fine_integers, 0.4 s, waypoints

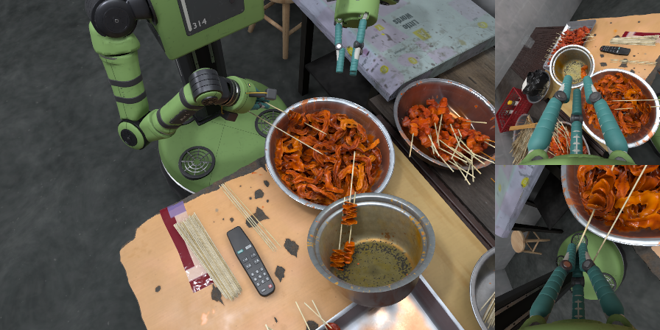R 275 39 658, -6 64 -77, 97 -13 -19, 6. L 450 143 892, 68 -56 -47, -66 -74 -7, 22. Camera 855 -255 1504, -45 17 -87, 48 87 -8
27532,3877,65762,-19488,-15899,-5085,580,45002,14294,89240,22740,-9241,14085,2154

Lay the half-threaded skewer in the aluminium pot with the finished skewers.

41805,-3528,69836,-20886,-14279,-5682,44,48935,3110,78597,21629,-16061,11765,2154
